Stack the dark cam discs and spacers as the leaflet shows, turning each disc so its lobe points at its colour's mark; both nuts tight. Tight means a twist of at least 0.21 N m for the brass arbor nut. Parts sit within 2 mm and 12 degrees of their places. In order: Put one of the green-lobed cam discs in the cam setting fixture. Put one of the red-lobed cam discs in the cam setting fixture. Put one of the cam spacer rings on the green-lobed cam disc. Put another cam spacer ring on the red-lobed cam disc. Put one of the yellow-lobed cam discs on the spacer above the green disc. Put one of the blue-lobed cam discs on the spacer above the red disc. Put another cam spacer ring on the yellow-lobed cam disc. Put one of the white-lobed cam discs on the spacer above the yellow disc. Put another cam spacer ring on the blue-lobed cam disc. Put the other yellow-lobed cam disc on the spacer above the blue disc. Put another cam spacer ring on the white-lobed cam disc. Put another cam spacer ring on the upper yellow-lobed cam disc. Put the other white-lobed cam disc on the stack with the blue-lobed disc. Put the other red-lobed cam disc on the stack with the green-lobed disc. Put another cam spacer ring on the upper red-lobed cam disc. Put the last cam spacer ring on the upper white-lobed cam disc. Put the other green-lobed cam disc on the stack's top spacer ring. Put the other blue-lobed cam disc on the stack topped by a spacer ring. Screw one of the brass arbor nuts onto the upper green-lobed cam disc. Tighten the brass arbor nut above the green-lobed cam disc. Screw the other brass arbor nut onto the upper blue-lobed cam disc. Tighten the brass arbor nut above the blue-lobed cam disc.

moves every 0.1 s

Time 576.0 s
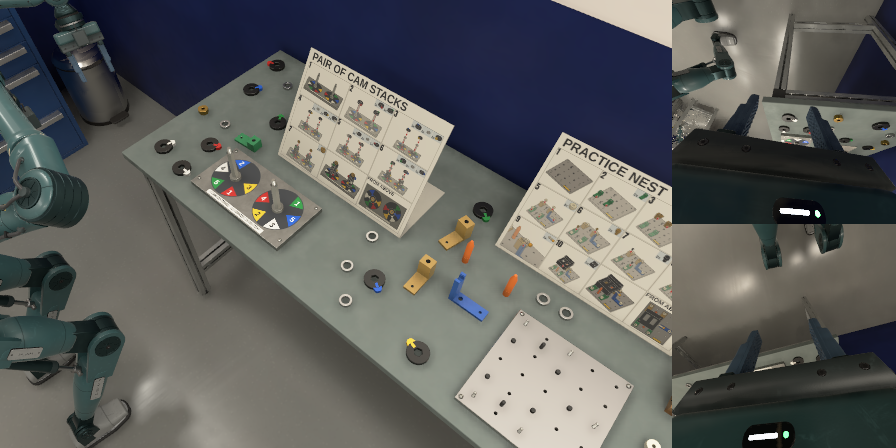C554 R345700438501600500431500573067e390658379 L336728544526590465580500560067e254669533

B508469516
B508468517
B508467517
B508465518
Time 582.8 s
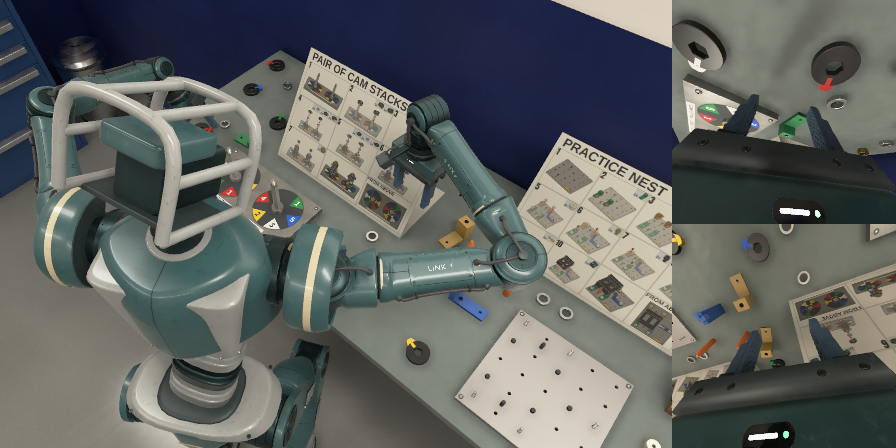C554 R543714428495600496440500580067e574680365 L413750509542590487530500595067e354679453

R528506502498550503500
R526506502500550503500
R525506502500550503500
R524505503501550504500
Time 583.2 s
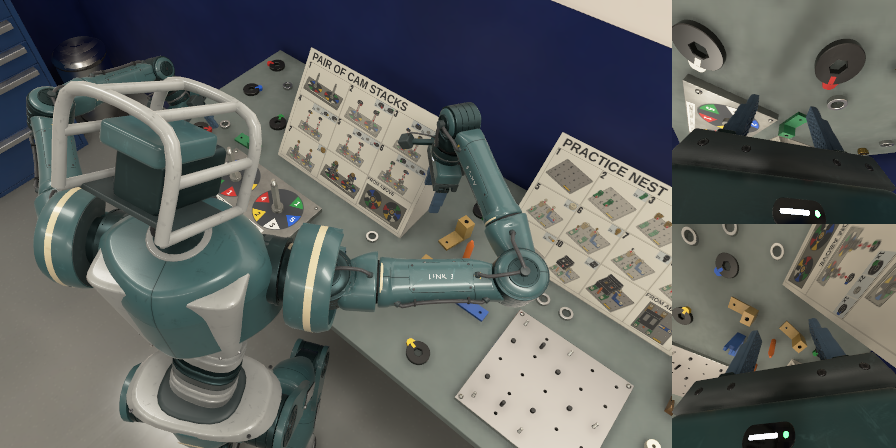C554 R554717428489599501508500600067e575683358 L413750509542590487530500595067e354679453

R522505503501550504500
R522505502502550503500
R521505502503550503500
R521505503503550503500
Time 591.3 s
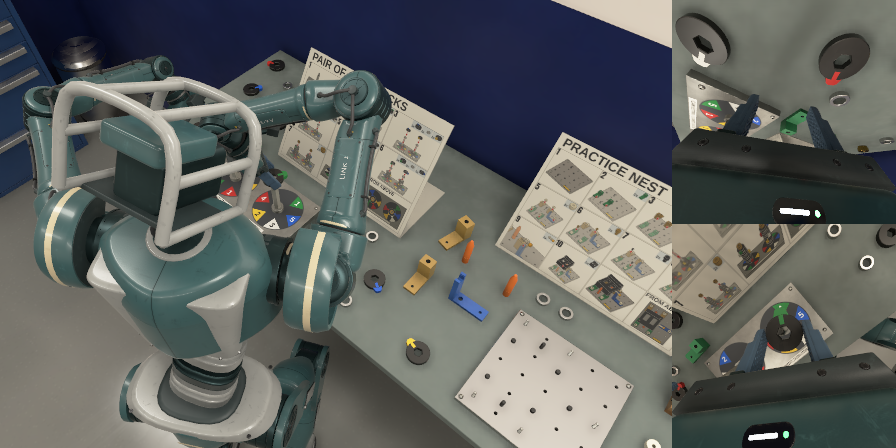C554 R466722449541590514533500406049e512648426 L413749507542590487530500596067e353679453

L497495508500498500500
L492489516500494500500
L488486525500487501500
L486487530500480501500
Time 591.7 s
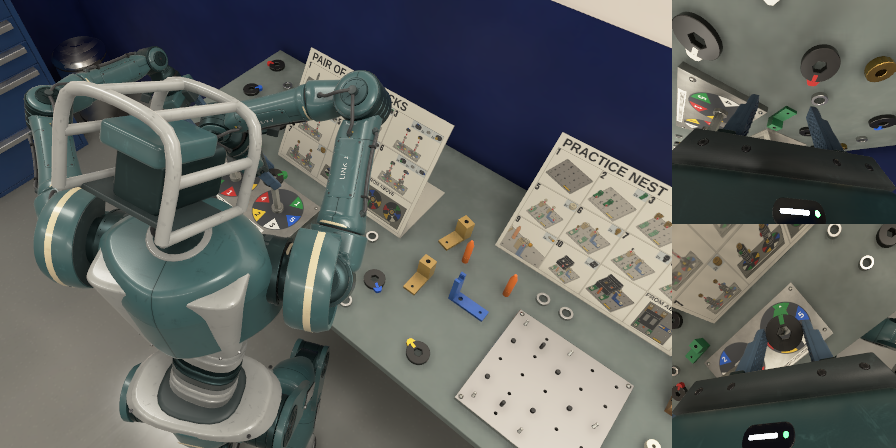C554 R465722449541590514533500406049e512648426 L409744515543590493517500599067e354678453

L486494530500480500500
L488503525500483500500
L491512518500489500500
L495515511500493500500
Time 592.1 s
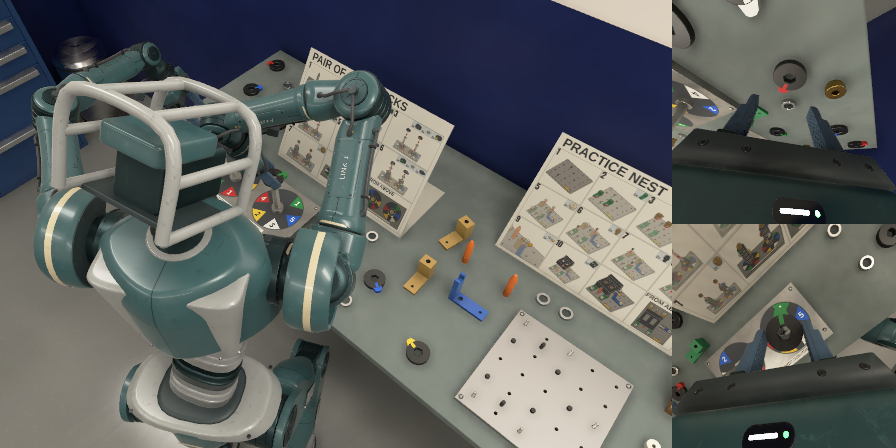C554 R466722449541590514533500406049e512648426 L405746524544590501495501600067e356680454

L498511505
hold
hold
hold
hold
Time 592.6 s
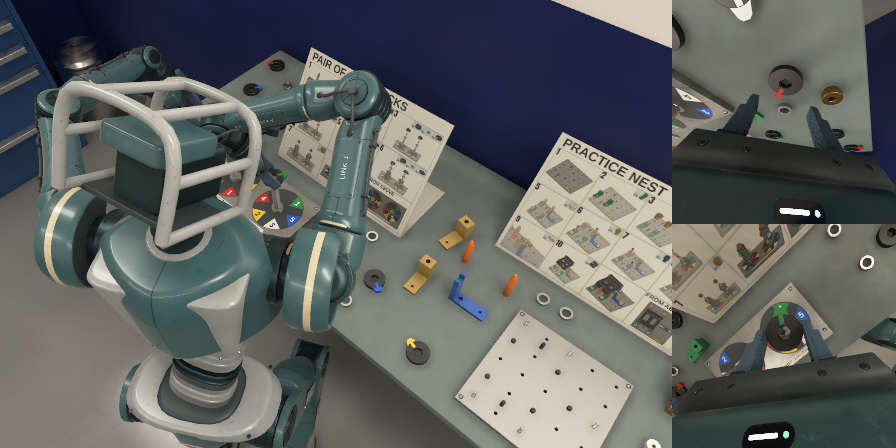C554 R465722449541590514533500406049e512648426 L405748525544590502494500600067e356682455

R499502505500501499500
R499505509500502499500
R499511507
R499515502
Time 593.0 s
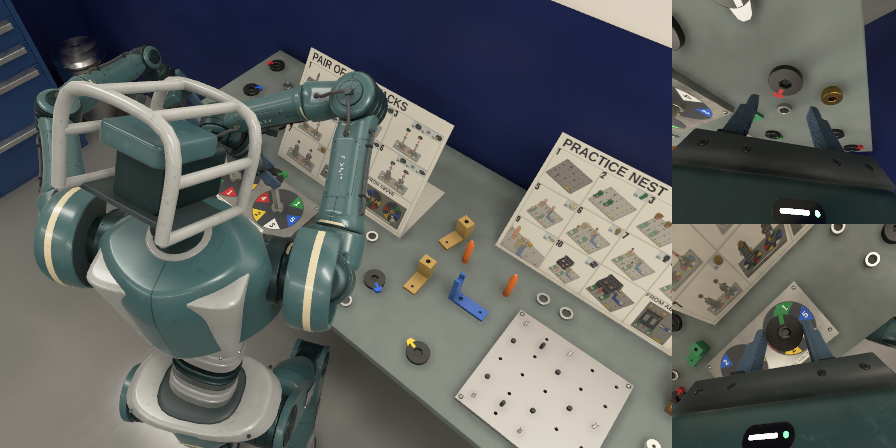C554 R465725451542590513531500405049e511650427 L405748525544590502494500600067e356682455

R500514500
R500511499
R500513500
R500518500 L499501500
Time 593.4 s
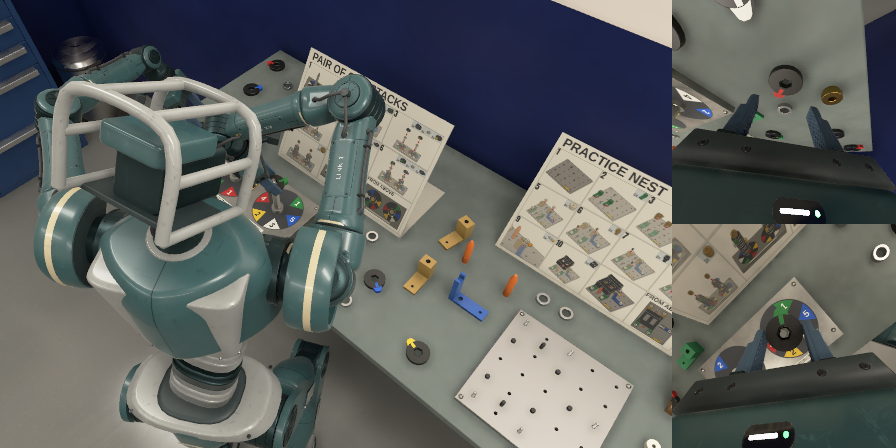C554 R465731451542590514531500405049e510653429 L405748525544590502494500600067e356682455

R500527500 L497507499500500501500
R500533499 L496513498
R500535499 L496517497
R500531499 L498517498
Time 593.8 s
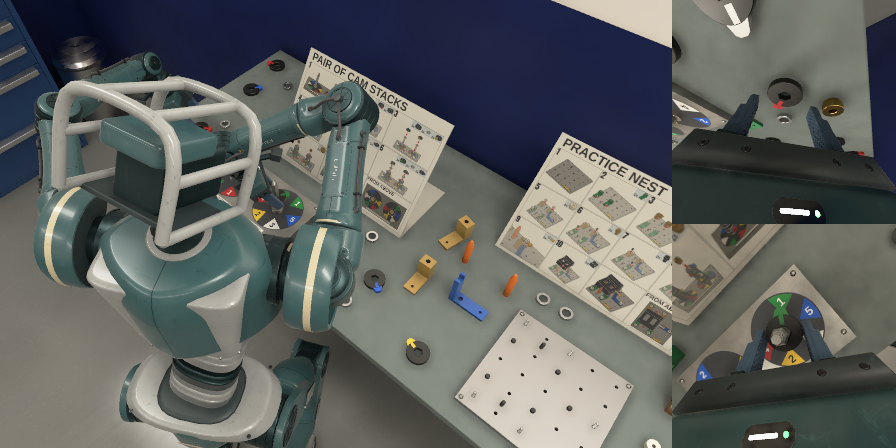C554 R465744451543589514531500405049e507659432 L403754524543590502494500600067e356684455

R500522499 L499513499
R500513499 L500509500500500500472
R500505499
hold
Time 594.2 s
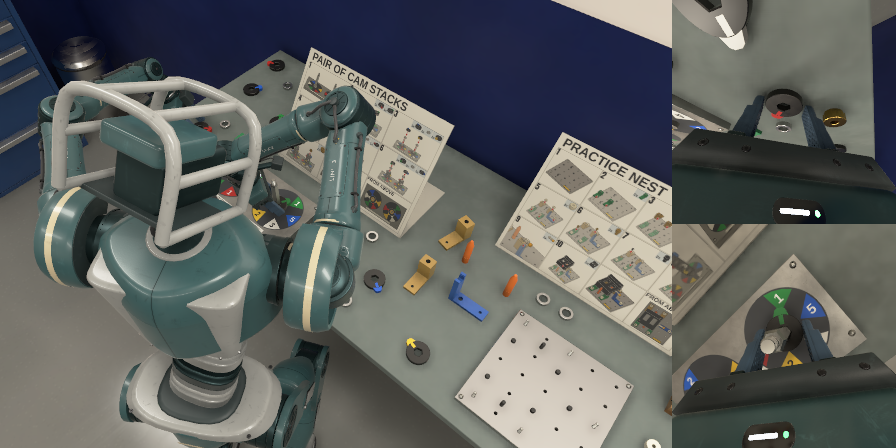C554 R465749451542589514531500405049e506663434 L403757524543590502494500600050e356686455

hold
hold
hold
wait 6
R500500499500501501511
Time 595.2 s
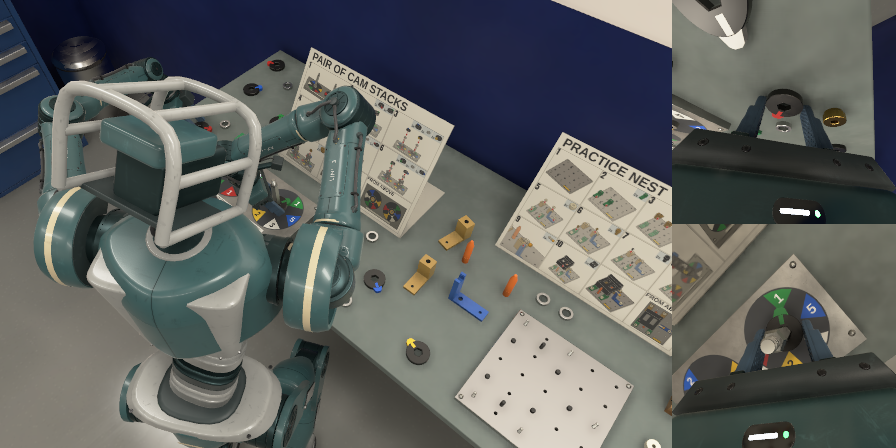C554 R465749451542589514531500405050e506663434 L403757524543590502494500600049e356686455

hold
R500500500500500500500
L500499500
R500494500 L500494500
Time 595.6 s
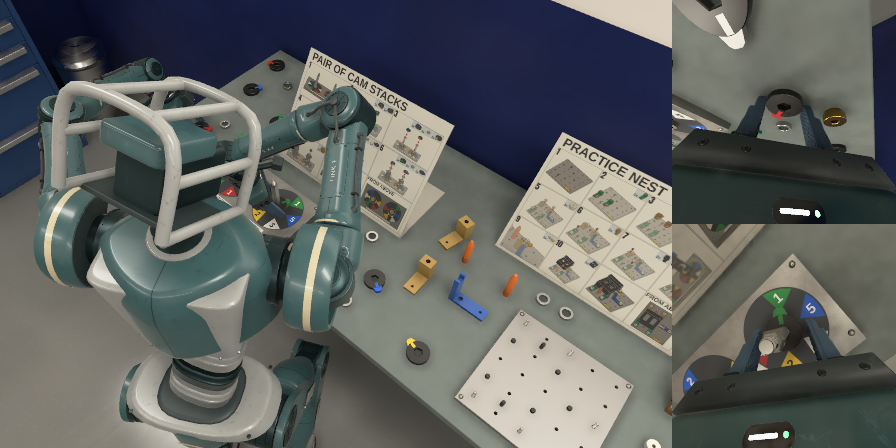C554 R465750451542590514531500405060e506663434 L403757524543590502494500600049e356686455

R500482500 L500483500
R505467501500500500487 L501469498500503500500
R512454502 L503456496500509500500
R523447502 L506448490500518500500
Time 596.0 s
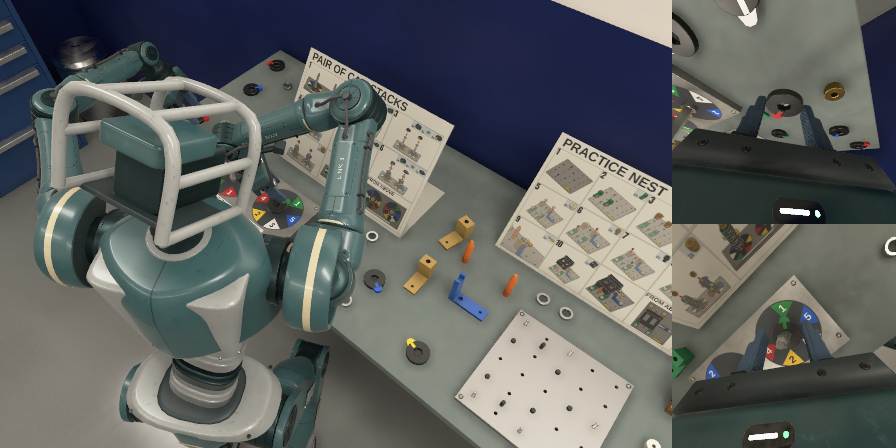C554 R468734452542590514531500405047e511656430 L404743523543590499502500600049e355681454

R534447501 L511447483500527500500e512477502
R544453499 L515453476499534500500
R552461497 L518461472499538500500
R557469495500500499500e549488463 L520470469499539500500
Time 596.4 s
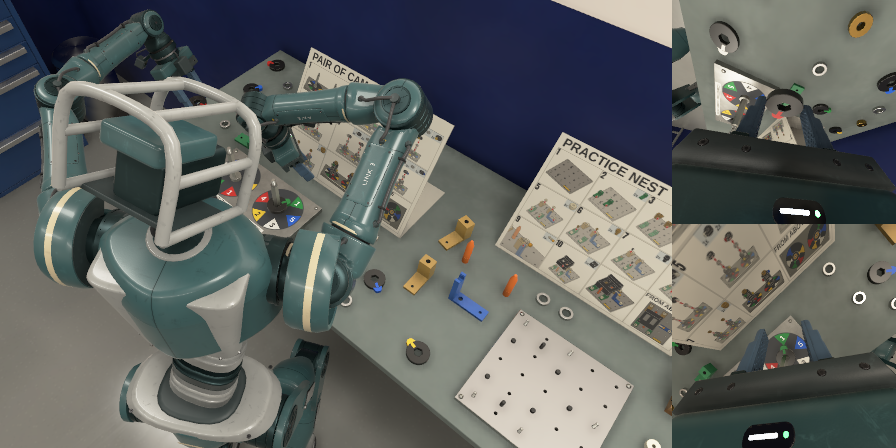C554 R488716451541590514531500405047e529647418 L410724513537590478549501587049e361673455

R560476493e549494459 L521477466500539500500
R562482491e549502457 L522482464500539500500
R564487488e549510455 L523487462499539500500
R564492487e546516453 L526491460499539500500
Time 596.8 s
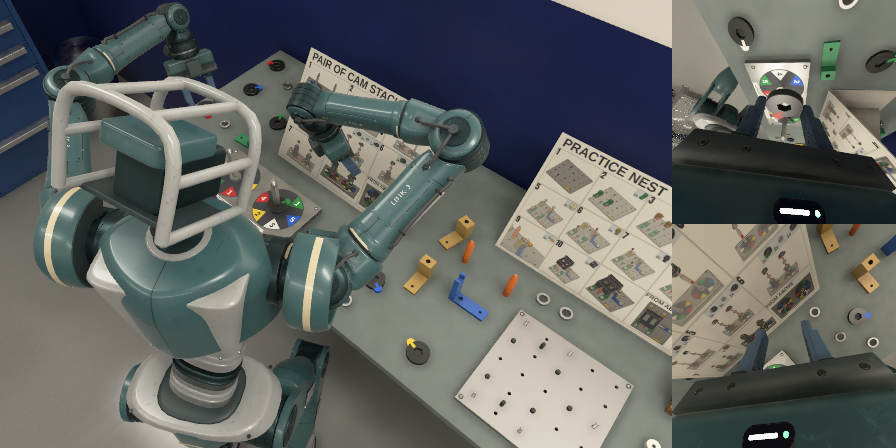C554 R514709446541590514531500405047e550647400 L420717498520590462588501547049e368669456

R564497485e542521450 L528496456499538500500
R564501483e538527448 L527502455499533500500
R563504481e533532448 L526507458499525500500
R562506480500501499500 L521511466499516500500
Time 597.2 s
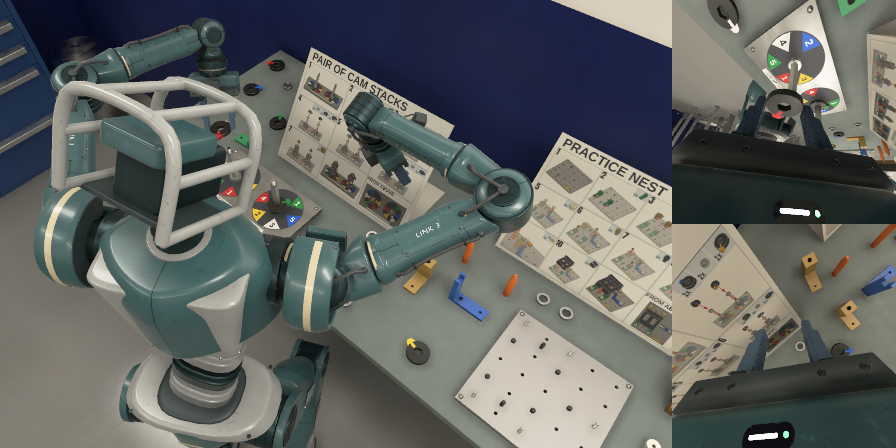C554 R540710439541590513531500405047e567658379 L431719480501590456600501505049e372667456

R562509479 L515513476499508500500
R562511477500503499500 L508510487
R560514476500506499500 L503505495500500499500
R559515475500513499500
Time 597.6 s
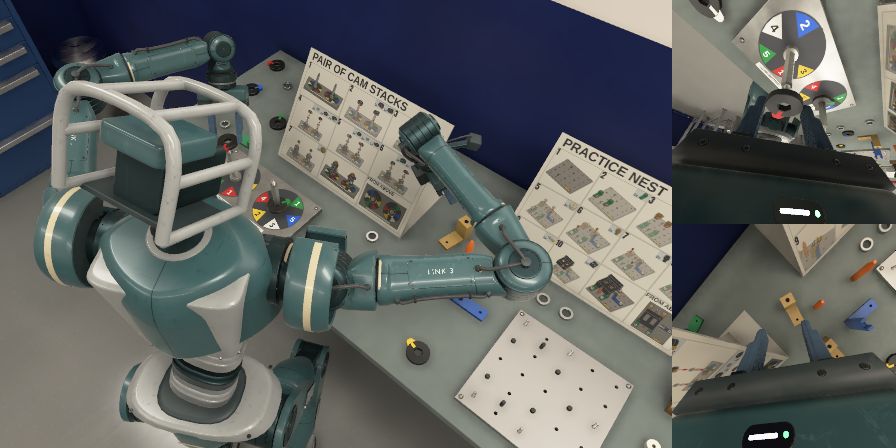C554 R565715429541591511526500403047e574677358 L434722475500590456600501501049e373668457

R558517474500521499500
R558519473500528498500
R556520472500533498500
R555521470500535499500
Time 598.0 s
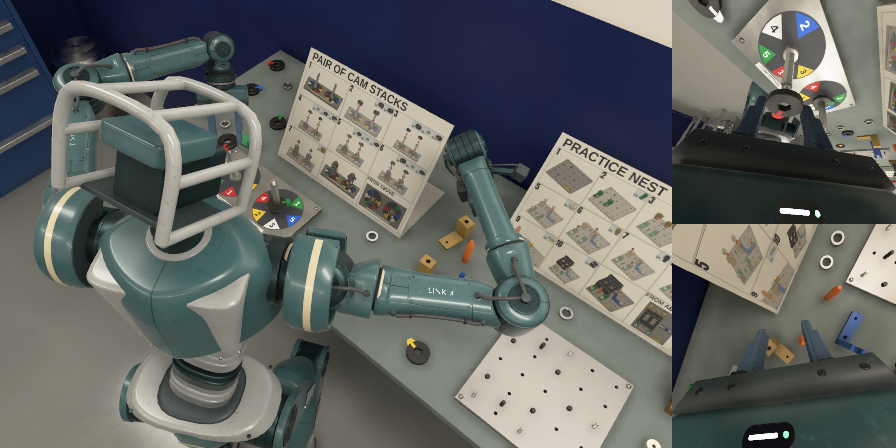C554 R588723417543590493485500401047e574688348 L434722475500590456600501501049e373668457

R554523468500536499500
R552525466500535499500
R550525465500531499500
R548526463500525499500
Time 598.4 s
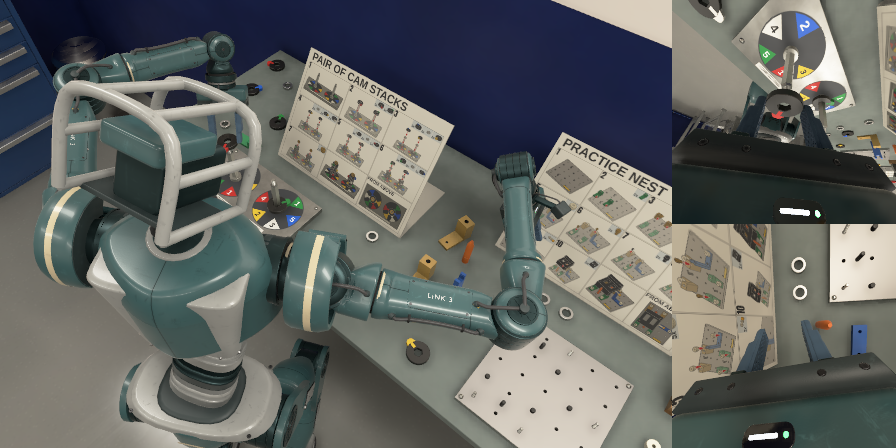C554 R609734402535590475443499418047e573691344 L434722475500590456600501501049e373668457

R546527461500517499500
R541527458500510499500
R535526457
R525521461
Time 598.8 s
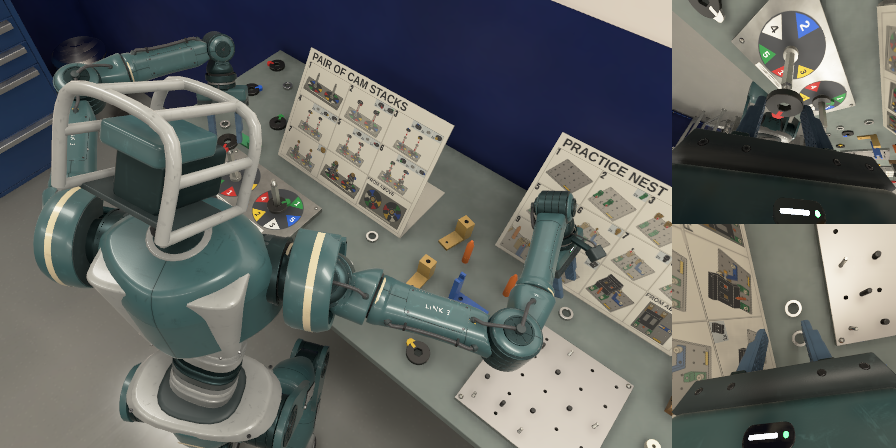C554 R625745385531590470433499426047e571696337 L434722475500590456600501501049e373668457

R514514470
R506507481
R503503492
hold
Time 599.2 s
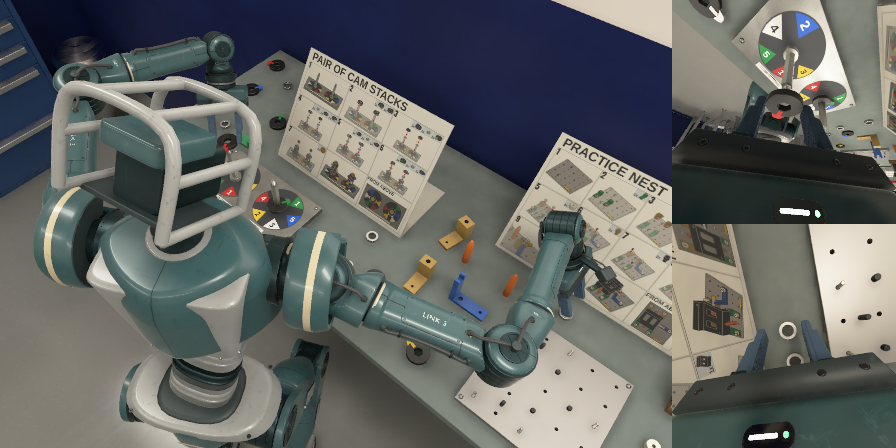C554 R627748378532590471433499426047e568699331 L434722475500590456600501501049e373668457

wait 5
L500500500
hold
hold
L500510499
L500518498e500504501
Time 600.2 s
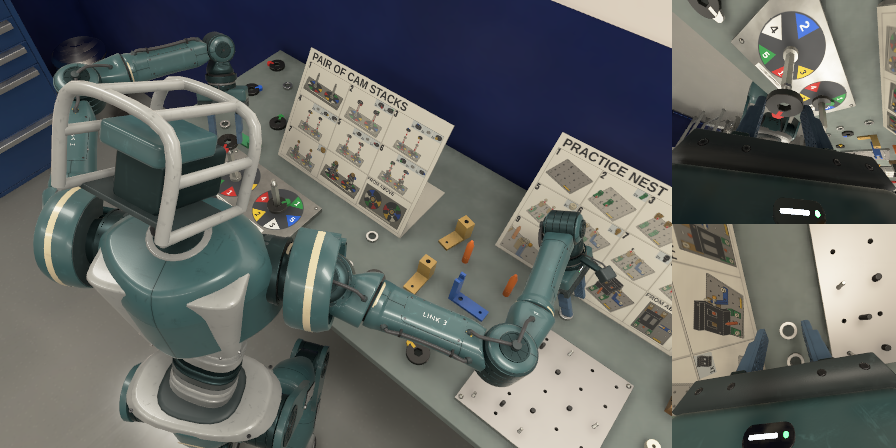C554 R627748378532590470433499426047e568698332 L434724475500590456600500501049e373668457

L500519498e500505501
L501513499
L500512500
R500501500 L500516501
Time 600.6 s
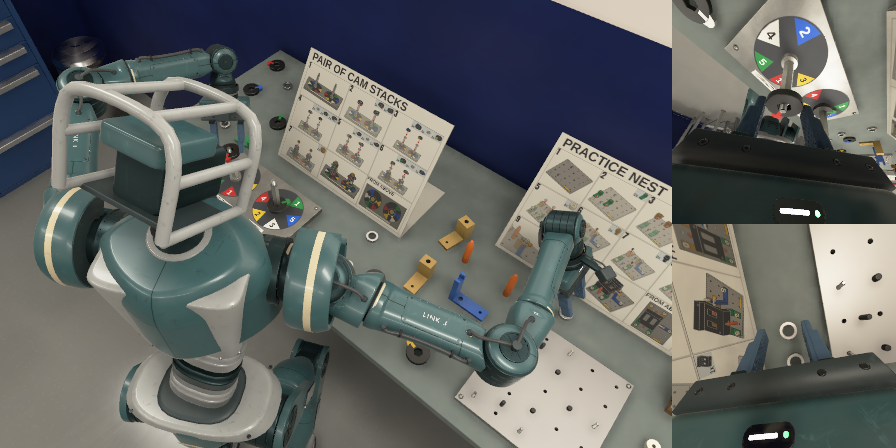C554 R627748378532590470433499426047e568699332 L434731475500590456600501501049e373671458

R499507498 L500526500
R499514497 L500534500
R499517497 L500537500
R500517499 L501535500e503515502
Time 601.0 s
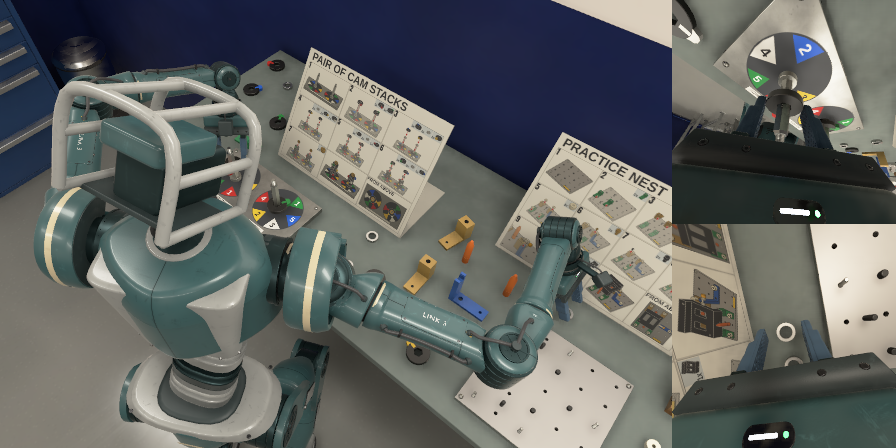C554 R627753377532590470433499426047e568699331 L434744475500590456600501501049e373678459

R500513499 L500525500e502509501
R500509500500500500471 L500514500
R500505500 L500505500
hold
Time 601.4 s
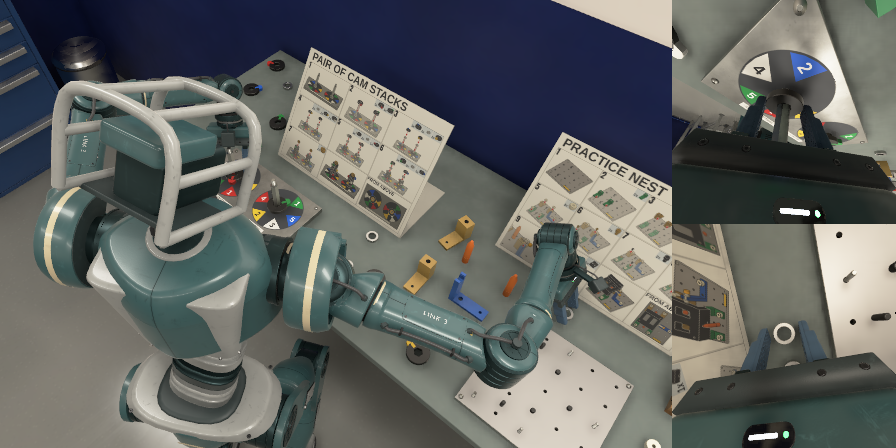C554 R627757377532590470433500426036e568698331 L434751475500590456600501501049e374680459

R500500500 L500501500
hold
hold
hold
hold
L500500500
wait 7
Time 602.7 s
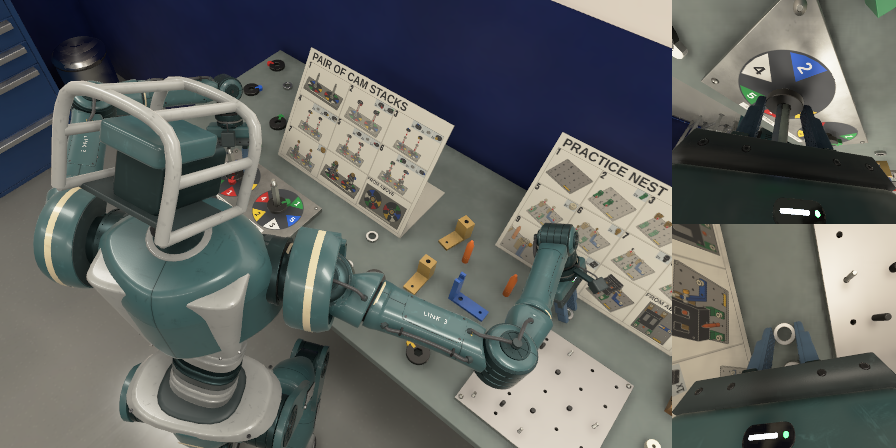C554 R627757377532590470433499426029e568699331 L434751475500590456600501501049e374680459

L500500500500500500511
hold
hold
hold
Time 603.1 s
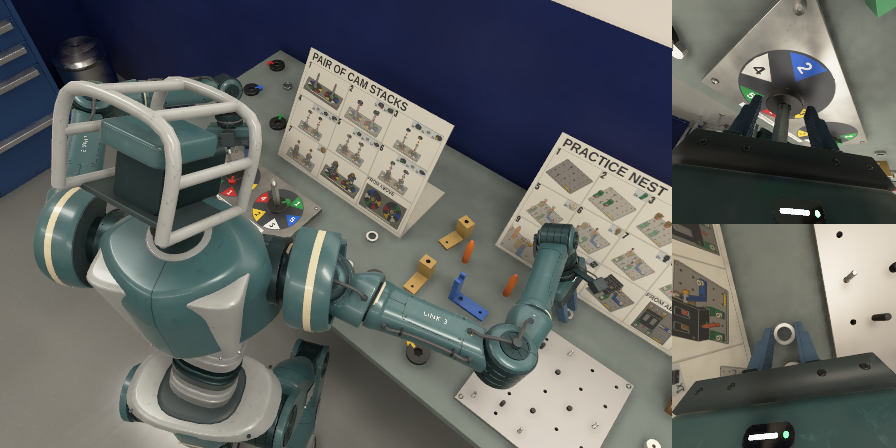C554 R627757377532590470433499426029e568699331 L434751475500590456600501501060e374680459

R500498500 L500498500
R500490500 L500490501
R499481502 L500481504500501500500
R494476508500499500500 L498477512500505500500
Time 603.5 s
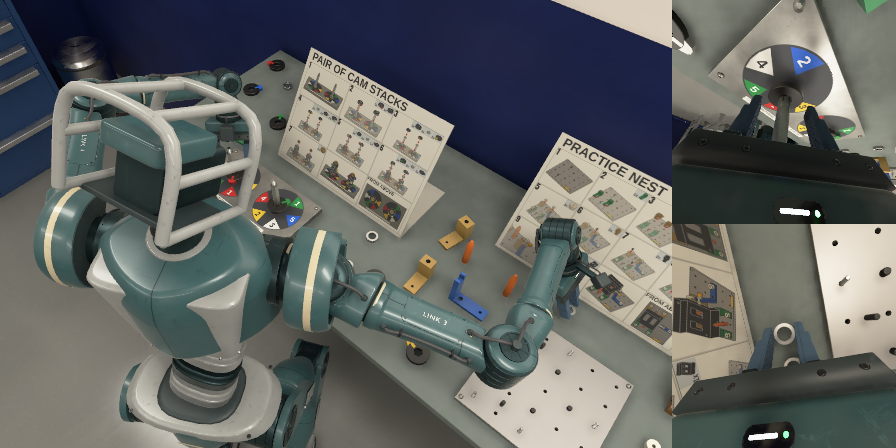C554 R627752377532590471433500426029e568698331 L434745476499590456600501499060e374679459

R487475516499497500500 L495479521500509500487
R477473528499493500500 L489486529500516500500
R468471538500488500500 L481494532500523500500
R461471543500482501500e505496511 L471500530500531500500e517501502
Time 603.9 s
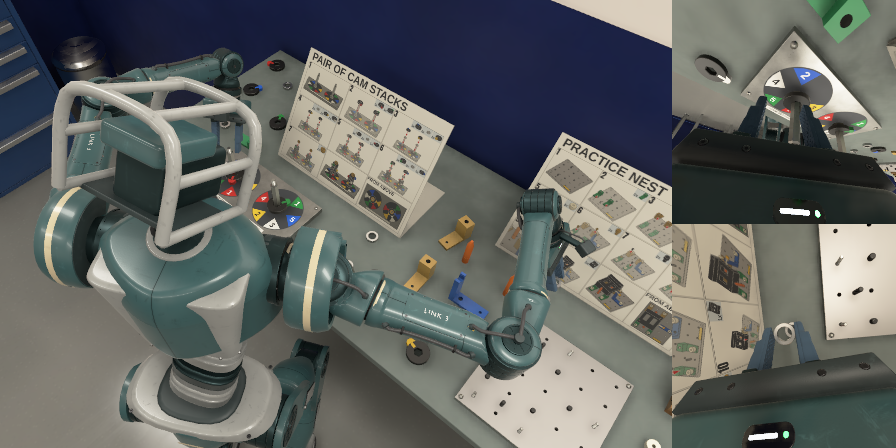C554 R616740390536590475444500417029e569696334 L428740488488590458596500473047e380678460

R458473543500476501500e504497512 L465503528500537500500e510500500
R456474542500471501500e504496511 L464503526500541500500e505498500
R454475541500467500500 L467503525500543501500
R453477540500463500500 L471502526500543501500
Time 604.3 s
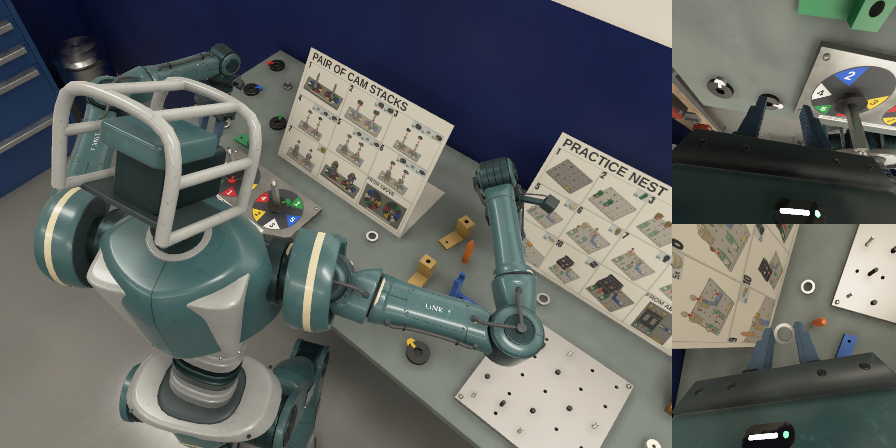C554 R598729408543590492483499401029e571694338 L414742498466590471565500424047e383678460

R452478539500460501500 L473501527500542500500
R451478537500459501500 L475500528500542500500e489492498
R449479534500458501500 L477500528500543500500e486490498
R448480531500458501500 L478500529500543500500e482490497
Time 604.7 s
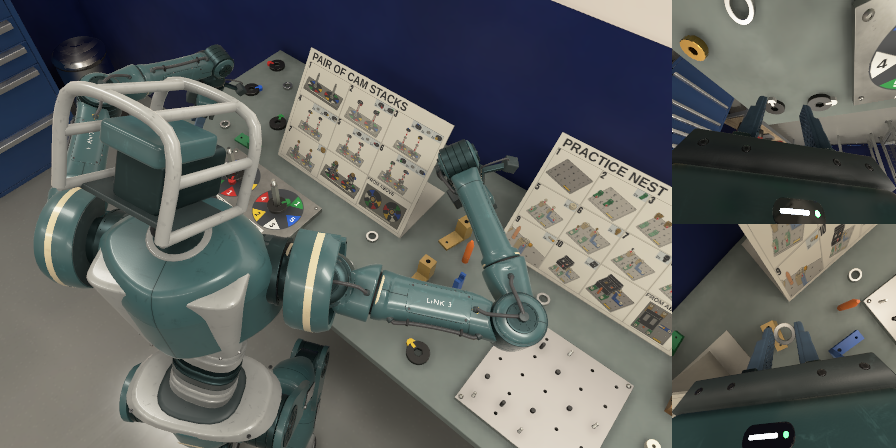C554 R577720423540590517541499409029e572691342 L403742510456590495510500400047e379675459

R447481529500458501500 L478499530500542500500
R444482527500459501500 L478499532500542500500
R441483525500459501500 L478499535500542500500
R439485522500461500500 L477499539500542500500
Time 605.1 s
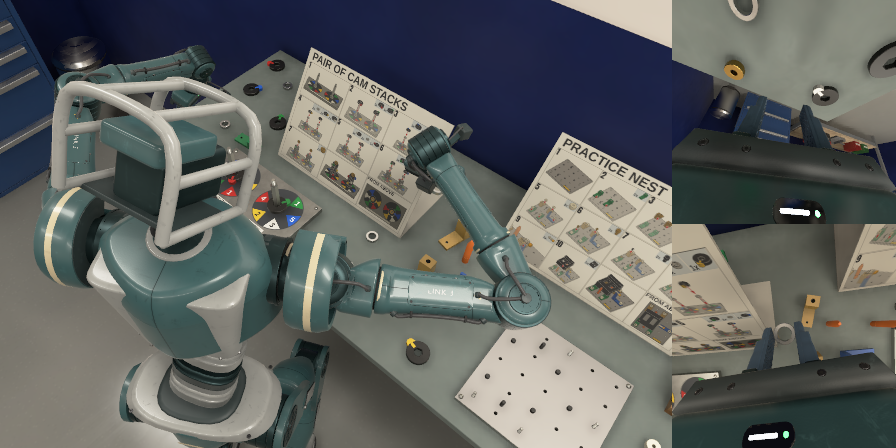C554 R554712433523590536585500447029e574686349 L394741524461590521451499413047e369673457

R437487519500463501500 L476499543500540500500e479502495
R435490516500467501500e500476527 L476499546500534500500
R435492512500471501500 L477498545500526500500
R434494509500476501500 L482499536500515499500
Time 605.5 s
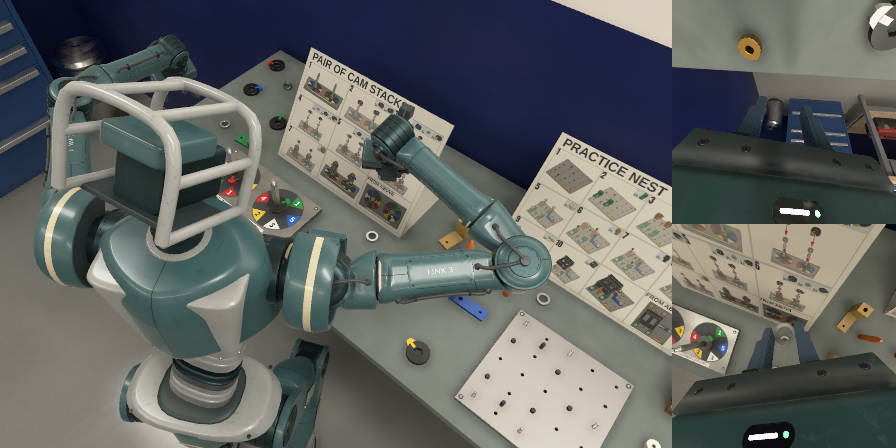C554 R527708440505590543599499489029e574676360 L384741542473590535419499442047e364676457

R433498506500481501500 L488499524500507499500
R433501503500488501500e486466546 L495500512
R433503500500494501500e479462551 L499500504
R433506499e471461556
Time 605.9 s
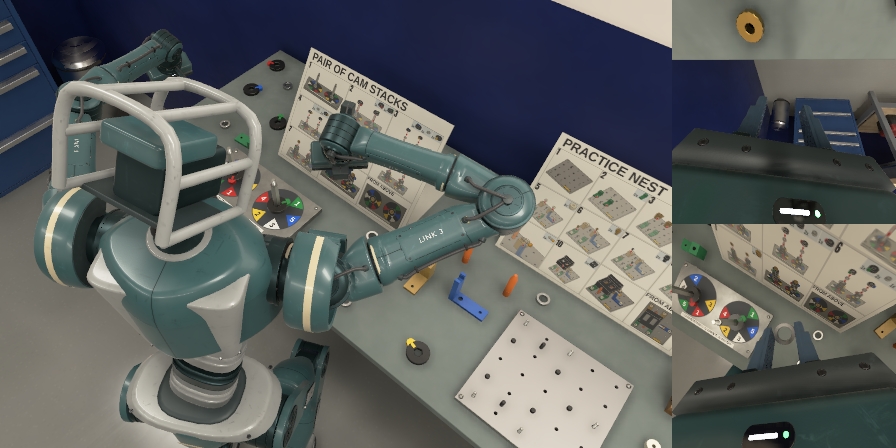C554 R499708441499590543600499504029e568663379 L382740547475590536417499445047e367679458

R433509497500499502500e462465558
R437511496e456469554
R443511495
R457509496 L500500500
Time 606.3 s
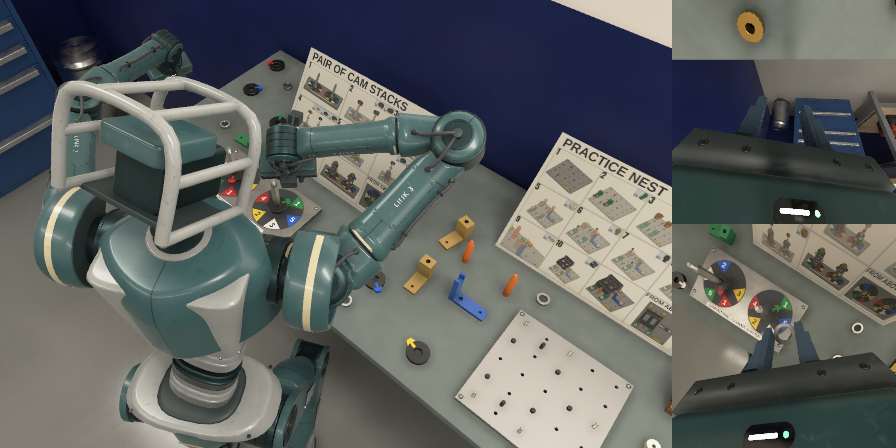C554 R475712439499590544600499504029e550649402 L382740547475590536417499445047e367679458

R471507498
R486503499
R495501500
hold
hold
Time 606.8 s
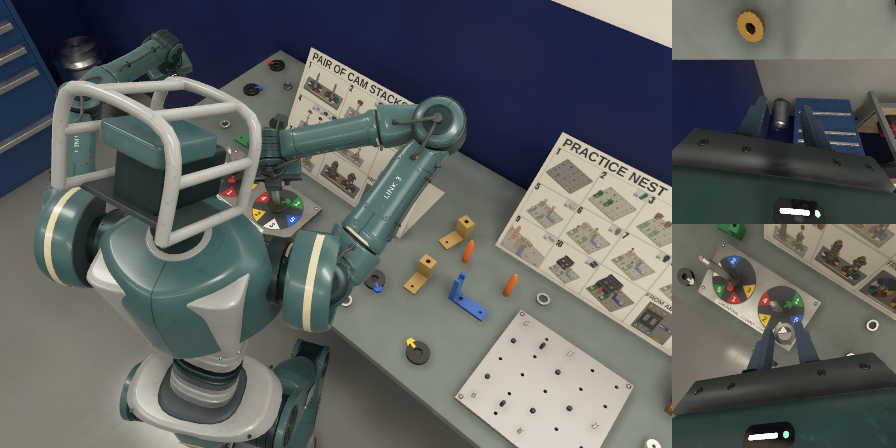C554 R469714439498590544600500504029e543647408 L382740547475590536417499445047e367679458

B500500499
B501503491
B504509478
B507515462
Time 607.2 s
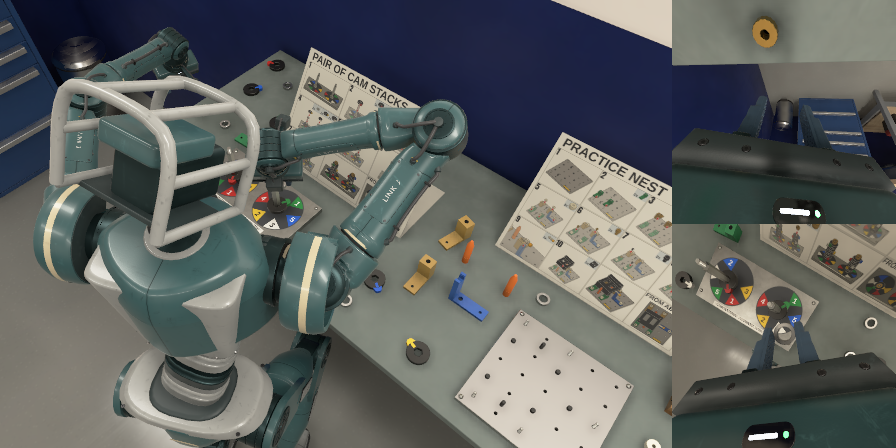C554 R471714439500590544600500500029e543647406 L388740550477590537414500448047e369679461

B509520449
B510523438
B512526431
B513528426
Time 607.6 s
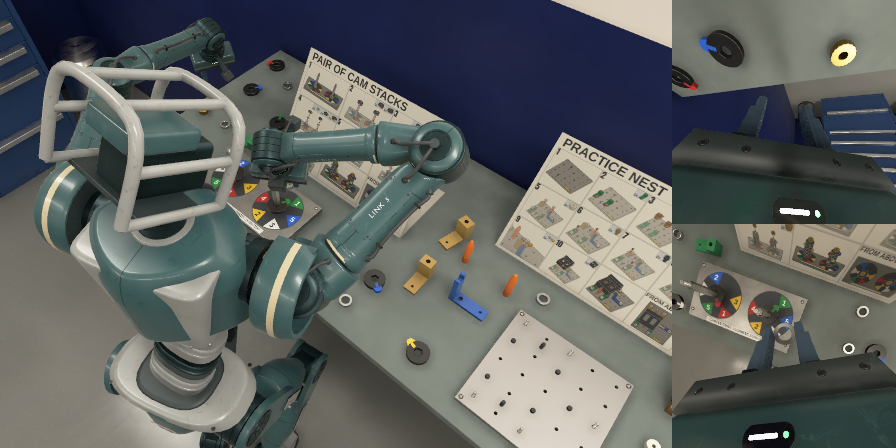C554 R476714438508590543598500482029e541647394 L415740563484590541406499465047e379679477

B514528425
B513527427
B512525433
B510522441
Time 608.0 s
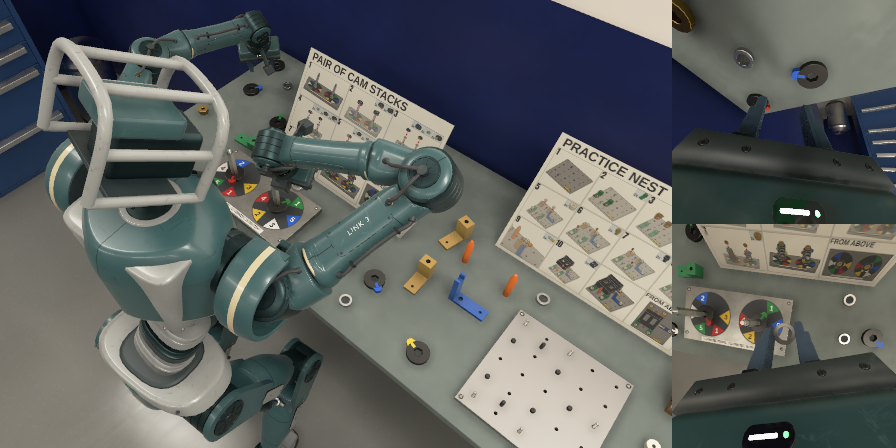C554 R482714437516590541592500462029e537647379 L447741571493590543401499485047e396679495

B508518453
B505512466
B503506482
hold
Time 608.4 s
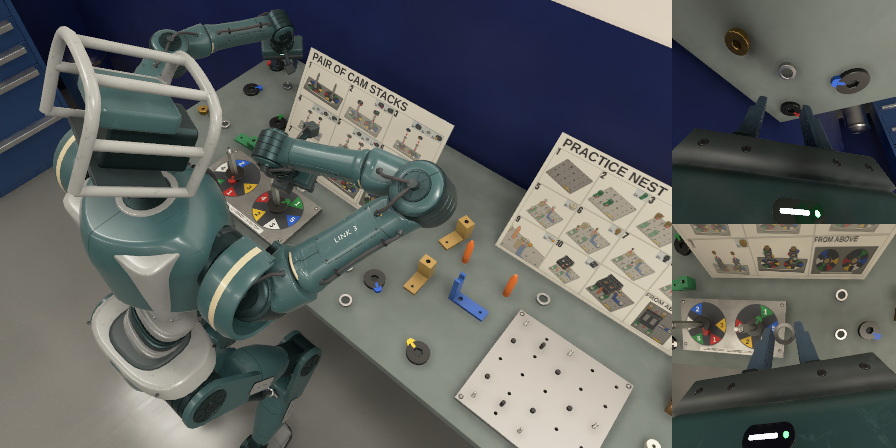C554 R484714436520590539589500454029e533647373 L461740572496590544400499493047e405679502

hold
hold
hold
hold
R494503505 L501509500
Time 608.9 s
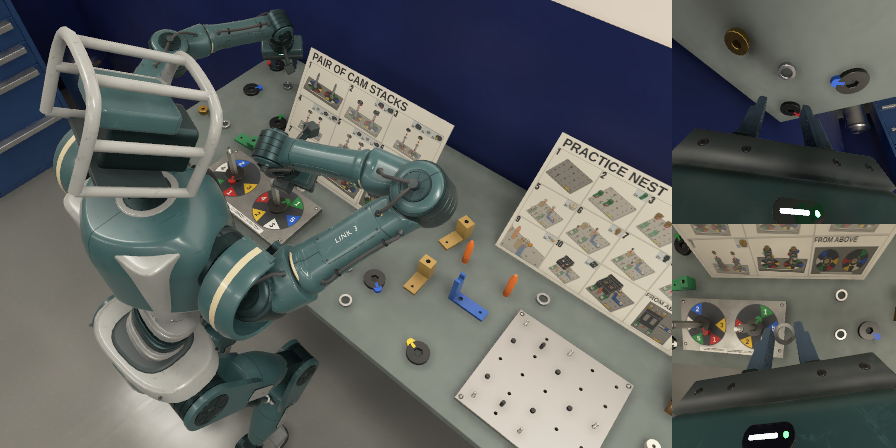C554 R484714436520590539589500454029e533647373 L461740572496590544400499493047e405679502

R487506511 L502518500500501500500
R478511519 L503522500
R471514525 L503518501
R468514526 L502510501
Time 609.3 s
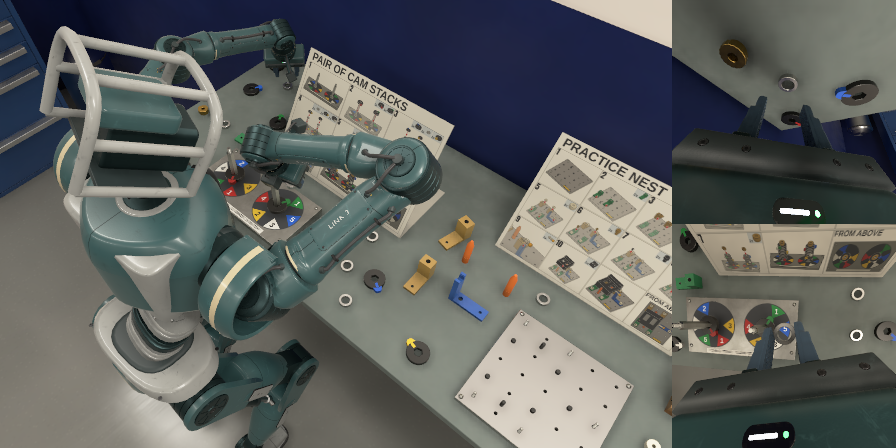C554 R476718443520590539589500454029e527647386 L462748572497590544400499494047e407684502

R469512525e473500540
R476508519e478500528 L500500500
R484504513
R493502507
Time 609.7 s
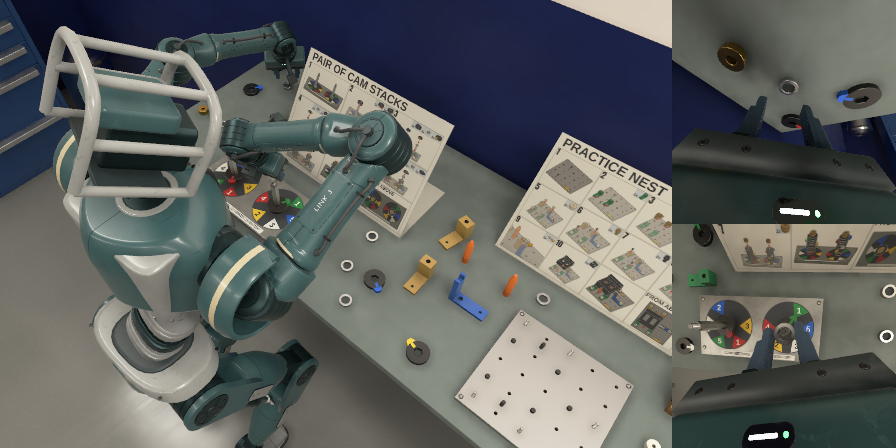C554 R466721451521590539589500454029e518647399 L462749573497590544400499494047e407684502

hold
R500500500
hold
hold
R500499500500501500500
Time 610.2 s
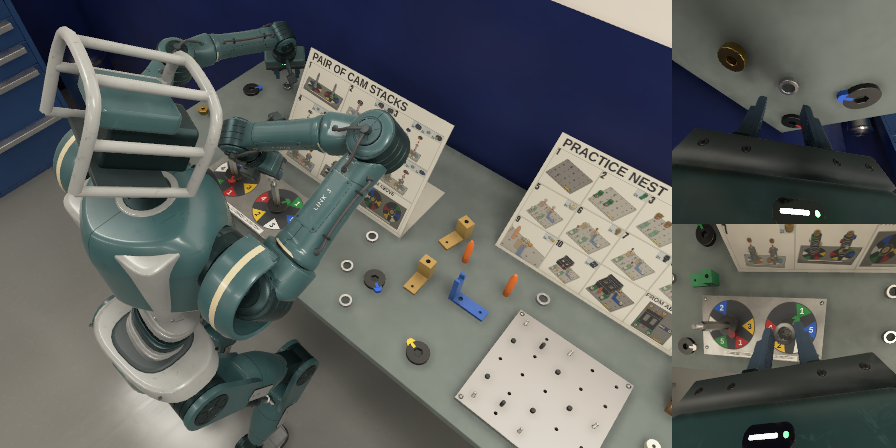C554 R465722452520590539589500454029e518647400 L462749573497590544400499494047e407684502

hold
R500500500
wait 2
R500509500
R501517500
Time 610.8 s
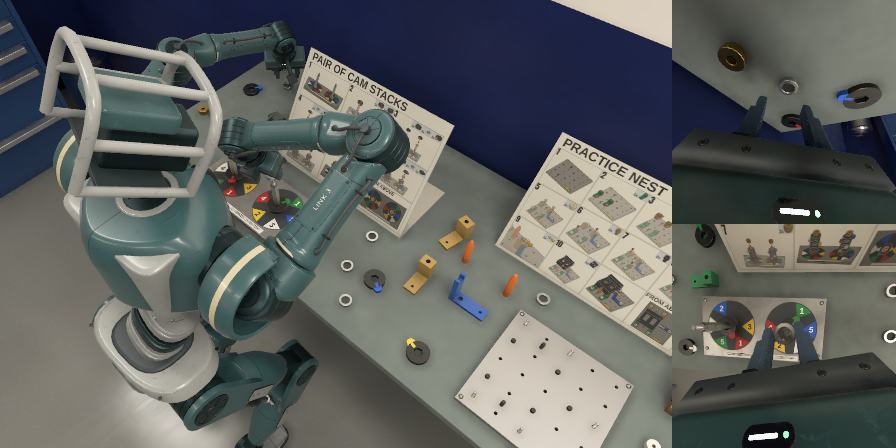C554 R465723452521590539588500453029e517648400 L462749573497590544400499494047e407684502

R501518500
R500513500
R500511499500500499500
R500513499
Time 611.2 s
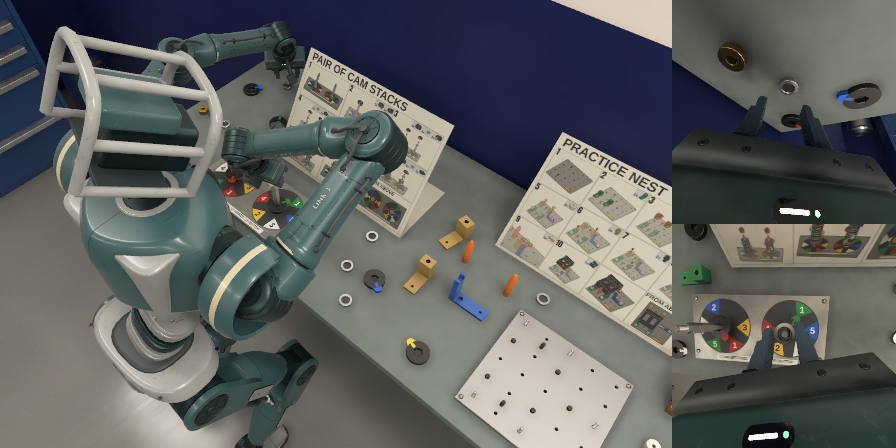C554 R466729452521590539588500453029e517651403 L462749573497590544400499494047e407684502

R500522500
R500531500e497514513 L500502500
R499534500e496516514 L499511499
R499532500e496517513 L498520499500500499500
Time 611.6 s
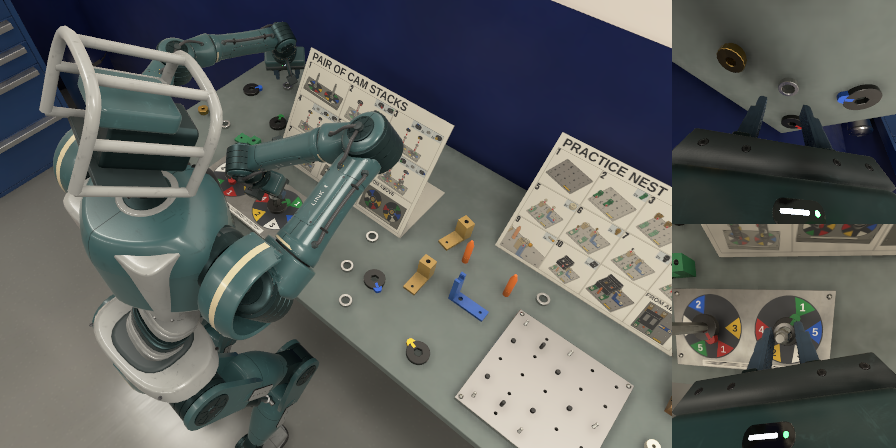C554 R466740452522589539588499453029e516656408 L462750572497590544400499494047e407685502

R499524500 L498520499
R499514500 L499514500500500500471
L500507499
hold
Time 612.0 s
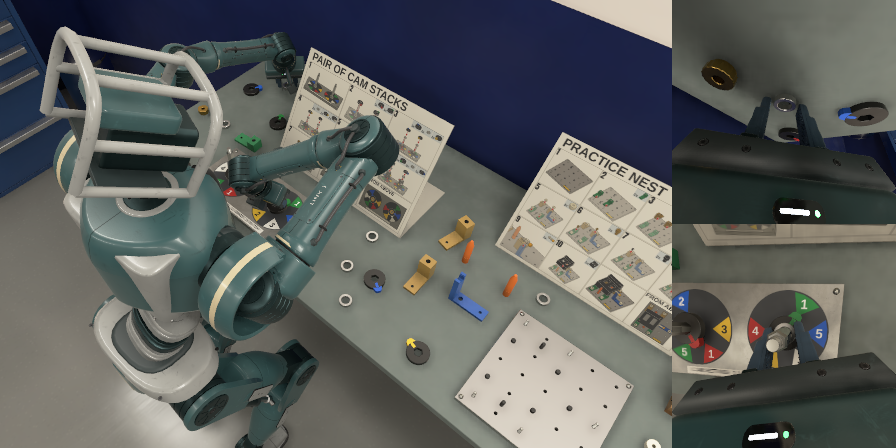C554 R466747452522589539588499453029e515660411 L462757572497590544400500494032e407688502

L500500500
hold
hold
hold
hold
R500500500500500500500
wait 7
R500500500500500500513
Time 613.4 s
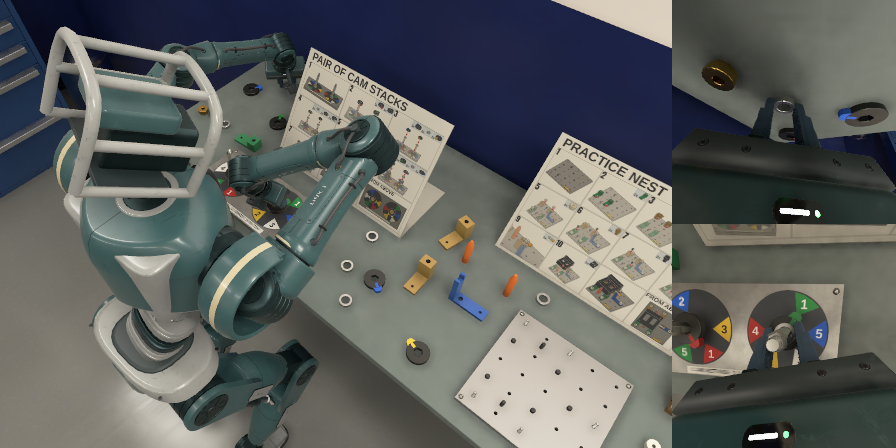C554 R466747452522589539588499453029e515660411 L462757572497590544400500494027e407688502

hold
hold
hold
R500498500 L500498500
